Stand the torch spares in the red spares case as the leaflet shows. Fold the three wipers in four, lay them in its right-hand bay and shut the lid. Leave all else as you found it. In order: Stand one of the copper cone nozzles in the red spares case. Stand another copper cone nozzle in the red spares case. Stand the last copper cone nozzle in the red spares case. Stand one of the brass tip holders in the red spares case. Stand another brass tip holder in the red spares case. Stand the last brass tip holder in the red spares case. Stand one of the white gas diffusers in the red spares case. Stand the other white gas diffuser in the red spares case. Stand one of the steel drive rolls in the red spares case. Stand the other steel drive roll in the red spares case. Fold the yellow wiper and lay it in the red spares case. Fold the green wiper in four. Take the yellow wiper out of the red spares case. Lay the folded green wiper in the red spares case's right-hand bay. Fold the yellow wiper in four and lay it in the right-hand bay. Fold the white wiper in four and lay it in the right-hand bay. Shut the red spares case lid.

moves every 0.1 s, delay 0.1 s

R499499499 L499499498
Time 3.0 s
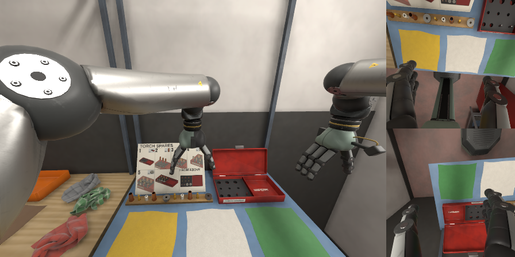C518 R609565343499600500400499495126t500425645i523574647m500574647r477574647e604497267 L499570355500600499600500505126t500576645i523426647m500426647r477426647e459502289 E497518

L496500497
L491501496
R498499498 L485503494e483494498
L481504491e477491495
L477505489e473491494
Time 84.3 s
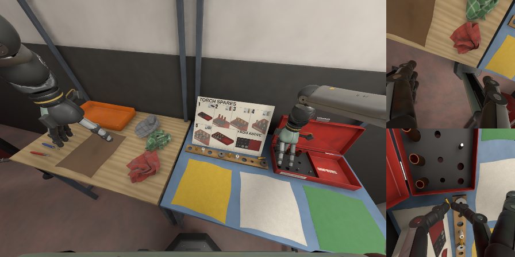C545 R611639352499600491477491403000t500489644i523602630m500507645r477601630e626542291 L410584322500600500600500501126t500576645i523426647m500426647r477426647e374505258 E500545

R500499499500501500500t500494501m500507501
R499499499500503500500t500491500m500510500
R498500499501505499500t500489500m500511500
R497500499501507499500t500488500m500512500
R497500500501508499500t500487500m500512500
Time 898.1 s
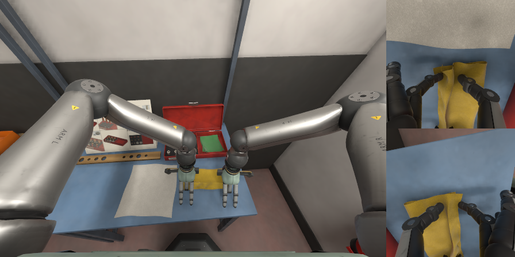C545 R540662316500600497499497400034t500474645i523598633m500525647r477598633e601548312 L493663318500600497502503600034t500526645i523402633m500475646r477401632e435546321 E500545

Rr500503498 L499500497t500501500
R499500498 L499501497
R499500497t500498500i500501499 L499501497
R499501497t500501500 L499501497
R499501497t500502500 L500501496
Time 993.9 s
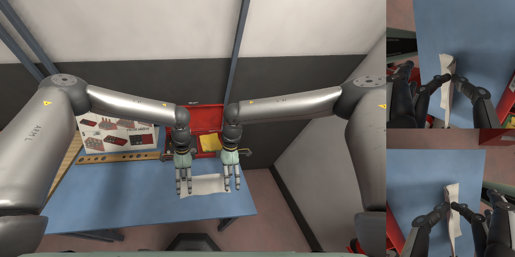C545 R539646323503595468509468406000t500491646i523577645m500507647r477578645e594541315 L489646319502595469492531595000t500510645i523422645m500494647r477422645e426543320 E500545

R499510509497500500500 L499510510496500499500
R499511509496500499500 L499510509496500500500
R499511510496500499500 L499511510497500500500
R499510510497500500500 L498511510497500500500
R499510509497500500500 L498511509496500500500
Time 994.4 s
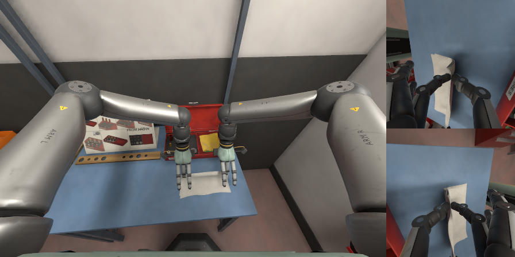C545 R538652329503592461509461408000t500491646i523577645m500507647r477578645e586546318 L489653324503592462492538592000t500510645i523422645m500494647r477422645e430548321 E500545

R499510508497500499500 L499510508496500499500
R499510508497500499500 L499509508497500499500
R499508507497500500500 L499508507498500500500
R499507506497500500500 L499507506498500500500
R500506504 L500506504498500500500
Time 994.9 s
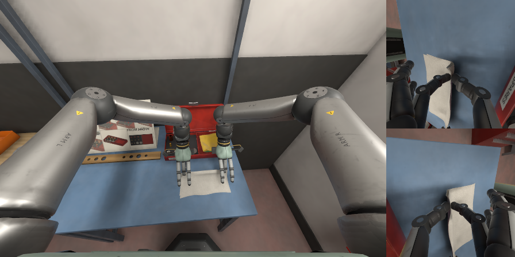C545 R538657333504589455508455411000t500491646i523577645m500507647r477578645e578551320 L489658329504590456492544589000t500510645i523422645m500494647r477422645e436552321 E500545

R499505503498500500500 L499505503498500500500
R499503503 L499503502498500500500
R500502502499500499500 L500502501
L500501500
hold
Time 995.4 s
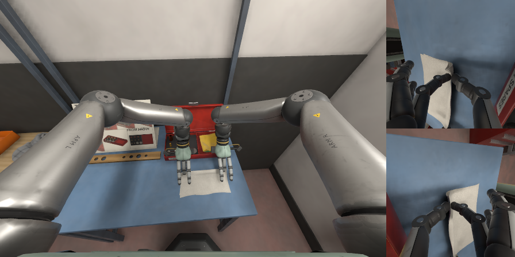C545 R538659335504588453508453412000t500491646i523577645m500507647r477578645e574553321 L488660330504588453492547588000t500510645i523422645m500494647r477422645e439554322 E500545

hold
hold
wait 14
R499499499501500501500t500510495i500502499m500486493r500501499 L499499500t500492496i500499499m500513494r500499500
R499499500502500501500t500502497i500510495m500496497r500510495 L499498501502499500500t500500498i500491495m500503497r500491496
R500498502504500500500t500490499i500517490m500510499r500520488 L499497502504499500500t500510500i500481489m500490500r500484491
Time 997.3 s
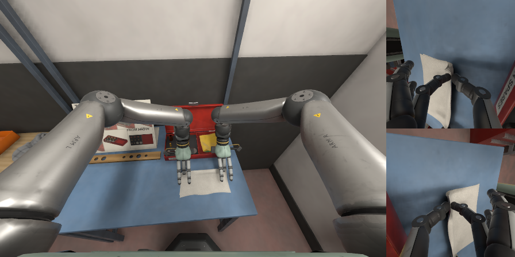C545 R537659335504589454508454411000t500490646i523580644m500507647r477579644e575552321 L488660331504589455492546589000t500510645i523421644m500493647r477420644e438554322 E500545

R500497502506500500500t500485499i500521486m500516500 L499497502506500500500t500514500i500482489m500484500r500481489
R500497502507500501500t500484500i500516489m500518501r500515489 L499497502507500500500t500515501i500487491m500483501r500484489
R499496502508500501500t500490500i500511492m500511501r500510492 L499497502508500501500t500509500i500490492m500489500r500489492e495492500
R499496503509500501500m500504500 L499496503509500501500m500496500r500494495
R499495503509500501500 L500495503509500501500m500499500
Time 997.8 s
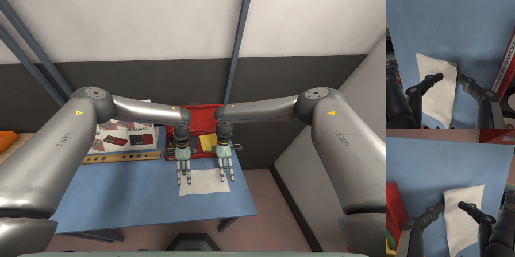C545 R537658338503594467509467406030t500476645i523602629m500523647r477602630e582550319 L488659333503594467491533594029t500524645i523399630m500477646r477398630e433550321 E500545

R500493502508500501500r500501499 L500493502508500500500r500499499
R499491501507500501500 L500491501507500500500
R499490500506500500500 L499490500506500500500
R500490499505500500500 L499490499505500500500r500498498
R500489499505500500500 L499490499504500501500
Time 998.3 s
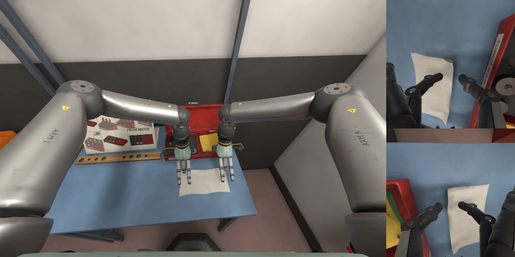C545 R537654339502598479509479403030t500475645i523603629m500523647r477603629e588546317 L488655335503598479491521597030t500525645i523398629m500477647r477399631e429546320 E500545

R499489500505500501500 L500489500504500501500
R499490499504500501500 L500489499504500500500
R500490499504500500500 L500490499504500500500
R500491499503500500500 L499491499504500500500
R500492499503500500500 L499492499503500500500
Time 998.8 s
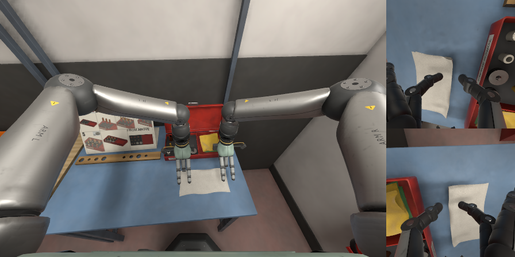C545 R537649340501599487509487401030t500475645i523603629m500523647r477603629e592542315 L488649335502599487491513599030t500525645i523398629m500477647r477399631e427541320 E500545

R499494499 L499495499502500501500
R499495499502500500500 L500496499502500501500
L500498499501500500500
hold
L499499499
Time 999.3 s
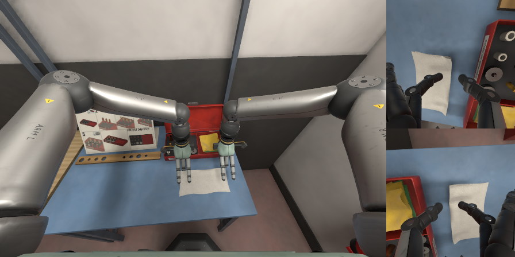C545 R537647340501599490509490401030t500475645i523603629m500523647r477603629e593541315 L488648335501599489491511599030t500525645i523398629m500477647r477399631e427540319 E500545

hold
Rt500498500m500502500
R500499497500501500500 L500499499500501500500
R499499496500503500500 L501499499500502500500
R499499495500504501500 L501499500501504499500
R499498493501504501500 L501499500501504499500
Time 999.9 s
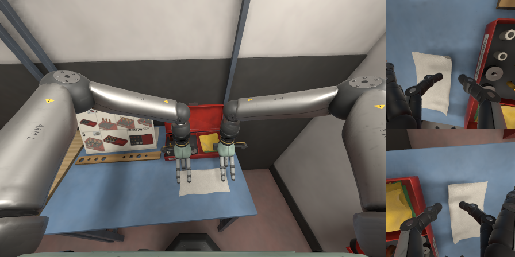C545 R537647338500599490506490401033t500473645i523603629m500525647r477603629e594541314 L488648335501599490494510599030t500525645i523398629m500477647r477399631e427540319 E500545

R498498492501505500500 L502498500501505499500
R497498491501506500500 L502498500501506499500
R497498490501507501500 L502498500501507499500
R497498489501508501500 L503498500501508499500
R497498488502509500500 L504498501501509499500
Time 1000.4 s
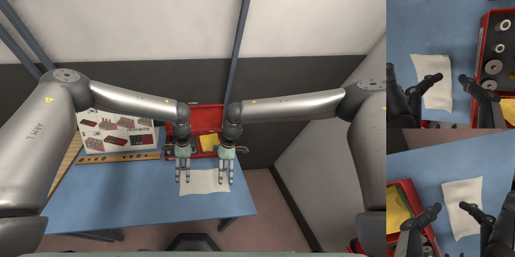C545 R536647334498600492494492401034t500473645i523603629m500525647r477603629e598542313 L490647336502600491506509599030t500525645i523398629m500477647r477399631e428539319 E500545

R497498486502510500500e504499498 L503498501501510499500
R497497484501511501500 L503498501502511499500
R496497484501511501500 L504498501502511499500
R495498485502512501500 L505498500502511498500e507494499
R495498485502512501500 L505498501502512498500e506494499
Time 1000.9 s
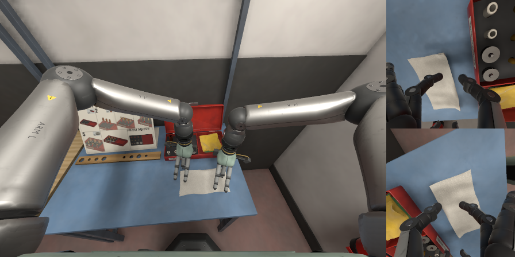C545 R534646326495600496473495404034t500473645i523603629m500525647r477603629e601542311 L492646337503600494527505596030t500525645i523398629m500477647r477399631e431536319 E500545

R495498485502512501500 L505498501501512499500
R494498486501512501500 L506498500501512499500
R494499488501511501500 L506499500501512498500
R494499489502511501500 L505500500500511498500
R493499489502512500500 L505500500499511498500
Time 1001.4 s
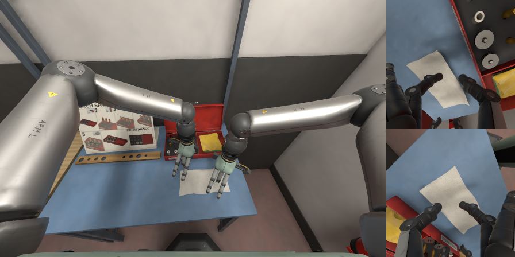C545 R531645320493600501452497412034t500473645i523603629m500525647r477603629e603544311 L495646338504600494548503588030t500525645i523398629m500477647r477399631e433535319 E500545

R493499490501512500500 L506500499500512498500
R492499490501512501500 L507501499500512498500
R492499490502512501500e495499503 L507502499500512499500
R493499490502512500500 L507502499500512499500
R493499491501512500500 L507501498500512498500
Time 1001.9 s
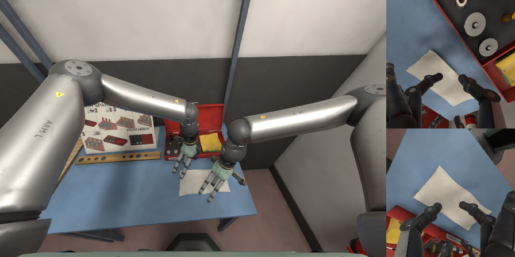C545 R527645315493600505433499426034t500473645i523603629m500525647r477603629e599544312 L499647338505600493567502574030t500525645i523398629m500477647r477399631e437535320 E500545

R492500491501512501500 L507501498499511498500
R492500492501511501500 L507502499499511498500
R493500493501511500500 L507503498500512498500
R493500494502512500500 L507503498500512499500
R492500494502512501500 L506503498499512499500
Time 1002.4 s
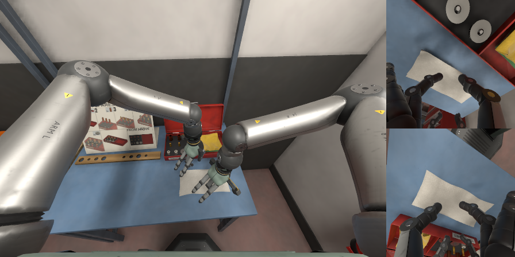C545 R524645312493599509418500443034t500473645i523603629m500525647r477603629e595545315 L504648338507599490582500557030t500525645i523398629m500477647r477399631e442535320 E500545

R492499495501512501500 L507503497499512499500
R492499496501512500500 L507504497499511499500
R492500497502512500500 L507504497499512500500
R492500498502512500500 L507505497499512500500
R493500498501511500500e486496505 L507505497499511499500
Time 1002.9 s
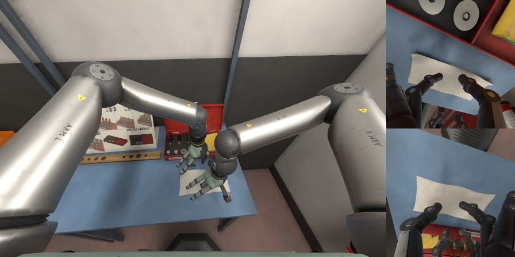C545 R520645310495599513407500463034t500473645i523603629m500525647r477603629e588546318 L508651337505599486593501537030t500525645i523398629m500477647r477399631e448536320 E500545

R493500498501511500500e484491504 L506505497499511499500
R493500499501510500500e483488503 L506504496499511500500
R494500499501509500500e489492503 L505504496500509500500
R495498499501509501500e492497502 L504502498500508499500
R495500499501508500500 L504504497499507500500
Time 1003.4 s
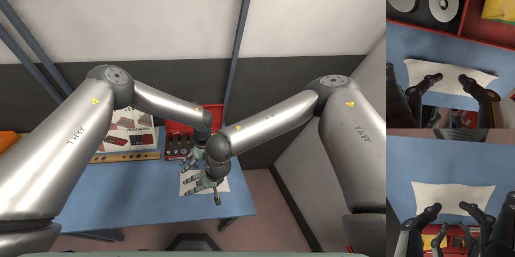C545 R517647310497599516402500482034t500473645i523603629m500525647r477603629e580543320 L511655336503599484598500519030t500525645i523398629m500477647r477399631e454538320 E500545

R495500499501506500500 L504503497499507500500
R496499499500505500500 L503502498500506500500e505507500
R497500499500505500500 L502501498500504500500
R497500499501504500500 L501501498500503500500
R498499499501503500500 L501500499500503499500
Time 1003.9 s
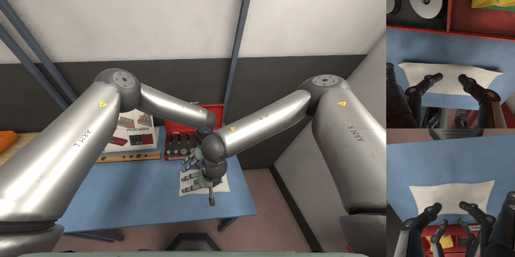C545 R515646310498599517400500492034t500473645i523603629m500525647r477603629e576543320 L513655335501599483600500509030t500525645i523398629m500477647r477399631e457539319 E500545

hold
hold
hold
L500502499
L500505499e502509501
L500507498e503512501
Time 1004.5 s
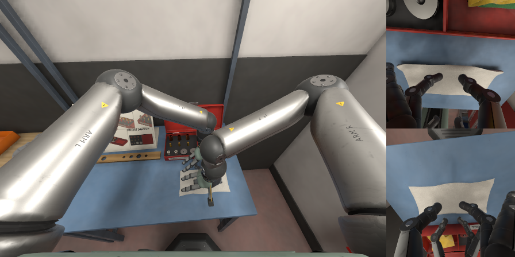C545 R515646310499599517400500493034t500473645i523603629m500525647r477603629e576543320 L513657335502598483600500508030t500525645i523398629m500477647r477399631e457541319 E500545

L500508498e500514502
R499499499 L500509498e500513502
L500510498500500501500e503513501
L500508499e505510500
L500505499e503508500
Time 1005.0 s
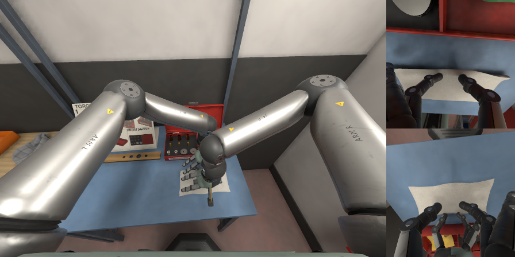C545 R515646310499599517400500493034t500473645i523603629m500525647r477603629e576543320 L514662335501598482600501508030t500525645i523398629m500477647r477399631e458547320 E500545

hold
hold
hold
L500500498
L500501498
L500502498
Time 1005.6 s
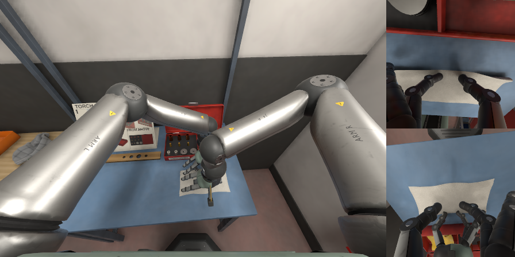C545 R515646310499599517400500493034t500473645i523603629m500525647r477603629e576543320 L514663335501598483600501508030t500525645i523398629m500477647r477399631e458548320 E500545

L499502499
L499503499
hold
Lt500501501
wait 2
Lt500498500m500503500r500498498
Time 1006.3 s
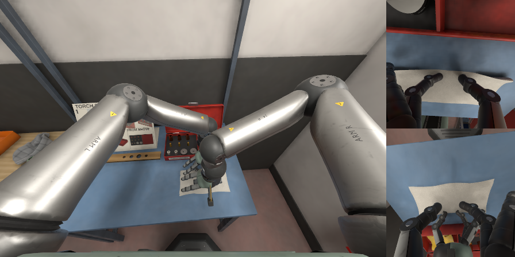C545 R515646310499599517400500493034t500473645i523603629m500525647r477603629e576543321 L514664335501598483600500508029t500524644i523398629m500477646r477399631e458548321 E500545

Lt500496500m500504500
L499502499m500504500
Lm500504500
Lt500496500m500504500
Lm500504500
L497502498t500496500m500504500
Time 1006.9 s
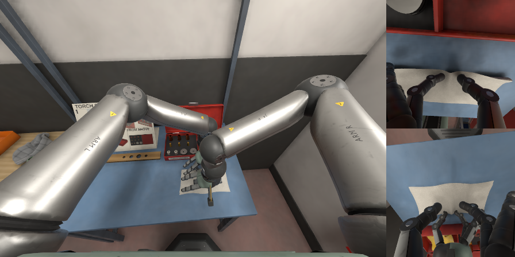C545 R515646310499599517400500493034t500473645i523603629m500525647r477603629e576543321 L514664335501598483600500508021t500521645i523398629m500482646r477400631e458548320 E500545

Lt500496500m500504500
Lm500504500
Lt500496500m500504500
Lt500496500m500504500
Lm500504500
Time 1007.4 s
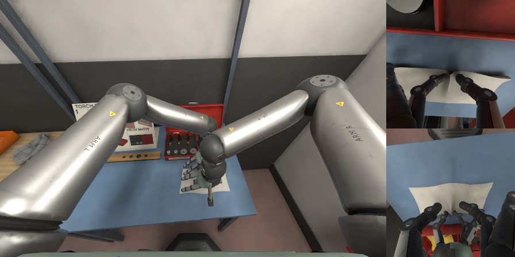C545 R515646310499599517400500493034t500473645i523603629m500525647r477603629e576543321 L514663335501598483600500508013t500518645i523398629m500488646r477400631e458548320 E500545

Lt500496500m500504500
Lt500496500m500504500
Lt500496500m500504500
Lt500496500m500504500
Lt500496500m500504500
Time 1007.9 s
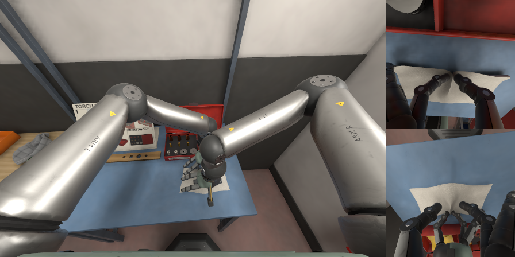C545 R515646310499599517400500493034t500473645i523603629m500525647r477603629e576543321 L514663335501598483600500508004t500515645i523398629m500493646r477400631e458548320 E500545

Lt500496500m500504500
Lt500496500m500504500
Lt500495500m500505500
hold
Lt500498499m500502499
Lt500493497i500501501m500510495r500499499
Lt500488495i500505505m500517491r500502501
L498502499t500484493i500506505m500522488r500505504
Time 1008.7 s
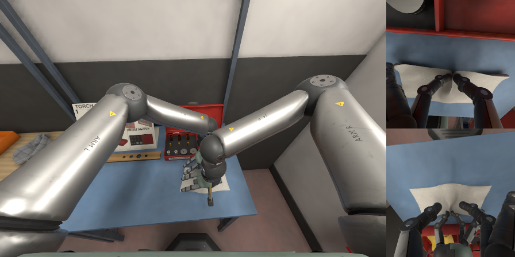C545 R515646310499599517400500493034t500473645i523603629m500525647r477603629e576543321 L514663335501598483600500508000t500513645i523398630m500496647r477401632e458548320 E500545

Li500506505r500507505
Li500506505m500521489r500505504
Li500506505r500503502
Li500507505r500501500
Lr500501500
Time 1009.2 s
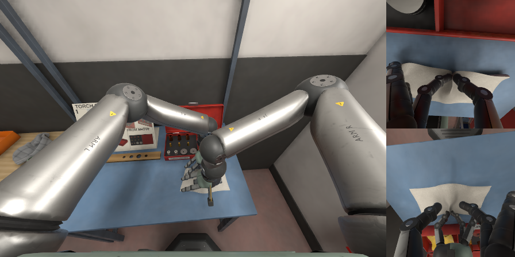C545 R515646310499599517400500493034t500473645i523603629m500525647r477603629e576543321 L514663335501598483600500508000t500513645i523407637m500496647r477411640e458548320 E500545

L498503499r500503502
Li500504503r500506503
Li500505503
L498502499i500504502r500503502
Li500501500r500504502
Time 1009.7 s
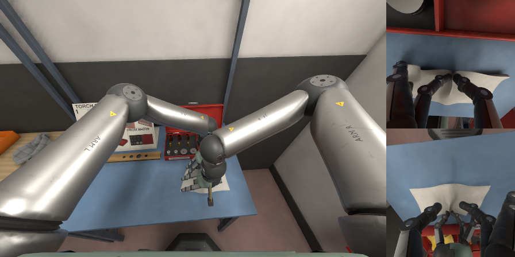C545 R515646310499599517400500493034t500473645i523603629m500525647r477603629e576543321 L514663335501598483600500508000t500513645i523415642m500496647r477417643e458548320 E500545

Li500501500r500504502
Li500504502r500502501
Lr500502501
Li500505502
hold
